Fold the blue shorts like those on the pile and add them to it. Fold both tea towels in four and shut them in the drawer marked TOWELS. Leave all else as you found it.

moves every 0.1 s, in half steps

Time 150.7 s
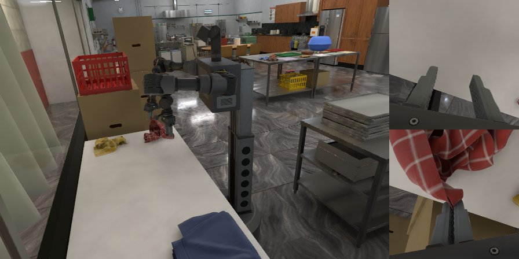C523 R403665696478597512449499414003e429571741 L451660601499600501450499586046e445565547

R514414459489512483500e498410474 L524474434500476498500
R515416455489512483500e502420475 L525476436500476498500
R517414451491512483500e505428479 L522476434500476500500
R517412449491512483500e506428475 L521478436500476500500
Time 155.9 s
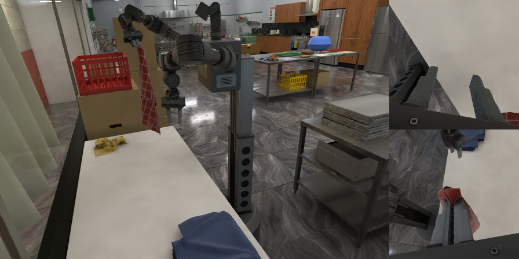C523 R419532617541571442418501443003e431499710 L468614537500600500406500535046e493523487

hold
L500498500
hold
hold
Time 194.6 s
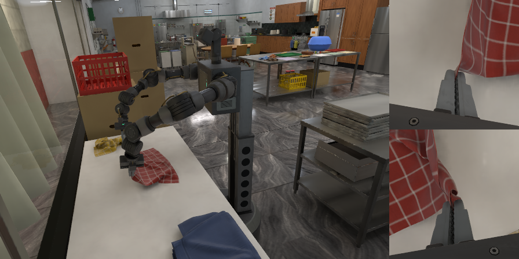C523 R374674612501592460407486467003e418583678 L409674514476592531594513533002e481579491

R502498501
hold
hold
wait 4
R485512494499500504500 L487512495498500506500
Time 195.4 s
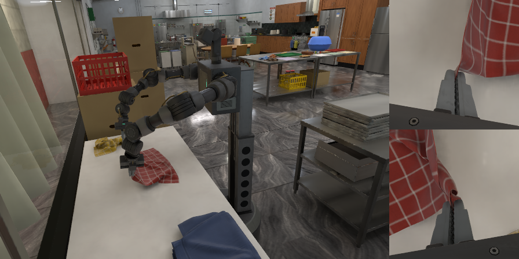C523 R374674612500592460407486467003e418583678 L409674514476592531594514533002e481579491

R470524488498500510500 L473526492496500509500
R463536485497500512500 L466536489496500511500
R460536486495502513500 L466536489497500512500
R464538488495500513500 L469534490497500514500
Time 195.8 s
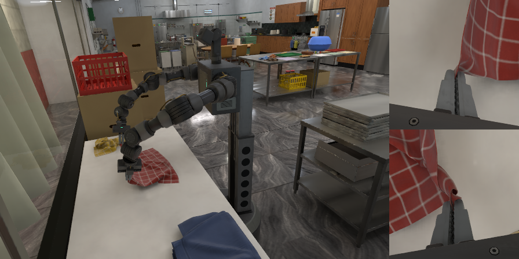C523 R368679609495591458408479467003e420590673 L403680512470591529592520532002e479584493

R465536491495500513500 L473534492495500513500
R468536489496500516500 L475536492494500515500
R469538492494502515500 L476538490494500515500
R471540493493500517500 L478540491493500517500
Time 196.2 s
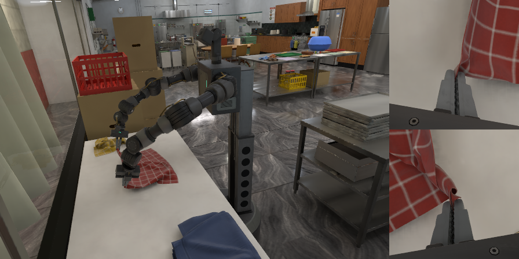C523 R361687607486588455410470468003e423599669 L398687511462589526590530531002e478590494

R470540495493500517500 L477538493495500517500
R474536496495500517500 L483536495495500517500
R480530496497502514500 L487532495495498513500
R486522499496500511500 L493524495496498511500
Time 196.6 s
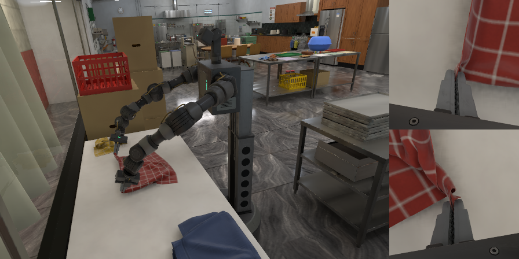C523 R356694606477585452414460470003e426608665 L394694509453585523586540530002e478597495

R490518498497500507517 L494516498497500507518
hold
R498500499499500502531 L498498499499500502532
hold
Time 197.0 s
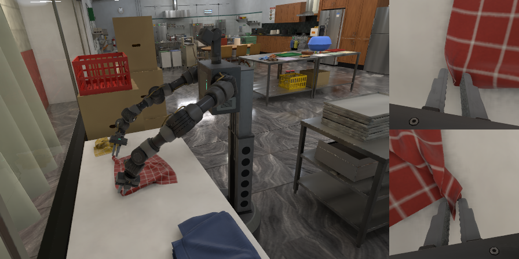C523 R355696606474583451415456470021e428611664 L393696509450584522585543530026e479599495

hold
hold
R499498502 L500498500
R494486510502502501500 L501488487
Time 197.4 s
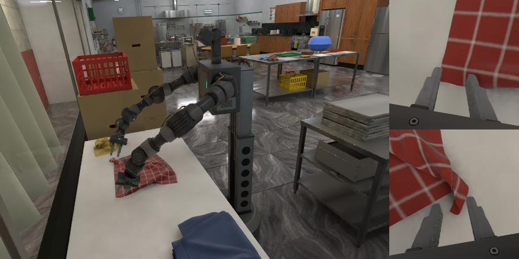C523 R355696606474583451415456470034e427611665 L393696509450584521585544530034e479599495

R487474521 L503476475
R487462527504502501500 L505468470
R492462527504502500500 L510466474
R498460521508502497500 L514468475500500494500
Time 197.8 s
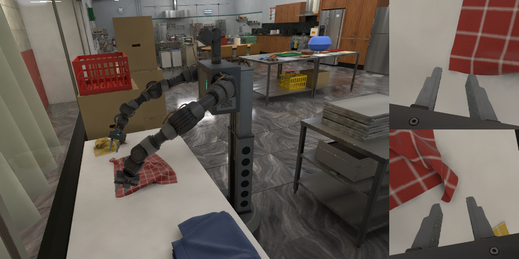C523 R353689611473584454415457470034e423604671 L395690503450584521585543530034e481595493

R505464519512502492504 L520468478499498487504
R514464518518502486500 L526470484498498478500
R523464524523504479506 L534470490496498471506
R533462530526504478500 L542468497497498469500
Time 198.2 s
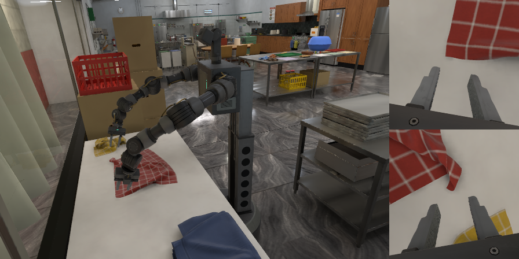C523 R356682615481592465411469467040e422595669 L400684500463591520590531530040e480588492

R543460534526504478503 L549468500498496467503
R550458541527504476500 L558468506498496467500
R556458544527504476500e500456485 L562468512496496466500
R554462543523504479500e500464494 L559470515497498471500
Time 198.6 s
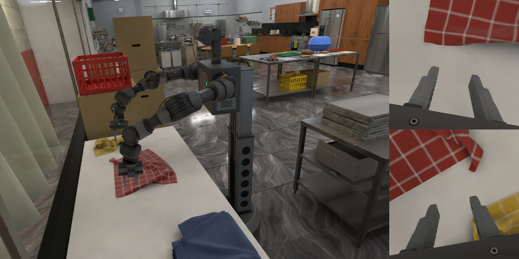C523 R365674623494598482407488466043e421585667 L411678502482597517594511533043e479580493

R551470535520502482500e500470496 L552474514497498475503
R538476528516502487500e501474498 L542482512499498480500
R531484521513500490503e501478498 L531488510500500485500e497498501
R517488511 L516492504499500491500e498500499
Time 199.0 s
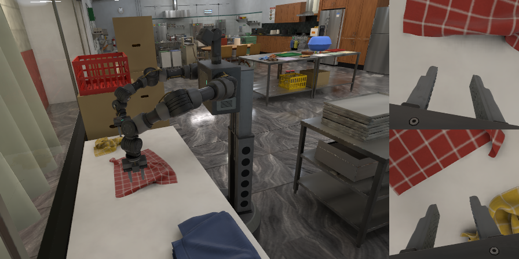C523 R372669628502600491406499467043e421580667 L419674504494598516594500533046e478576493

R507496505
hold
hold
hold
hold
